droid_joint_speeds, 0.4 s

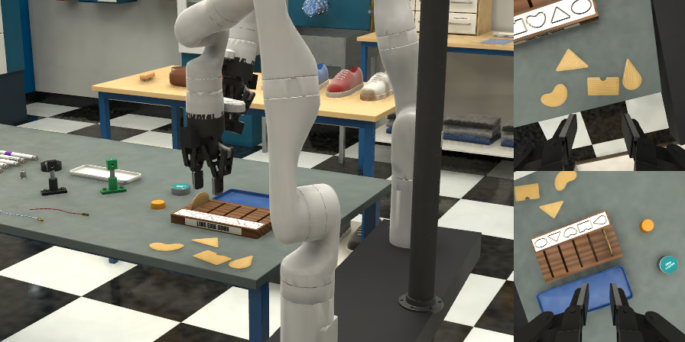R joints 9 13 0 96 -17 66 62, 466 -182 218, 6 27 -96, 91 -41 -6, 24. L joints 40 11 8 106 -3 62 78, 360 124 166, 0 -2 -100, -94 34 -1, 51. Camera -437 1580 672, 41 -87 -28, -91 -42 -1

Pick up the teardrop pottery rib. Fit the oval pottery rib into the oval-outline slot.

[-0.25, 0.29, -0.13, 0.15, -0.35, -0.34, 0.78, 0.72, 0.16, -0.06, 0.02, 0.42, 0.03, -0.35, -0.82, 0.40]
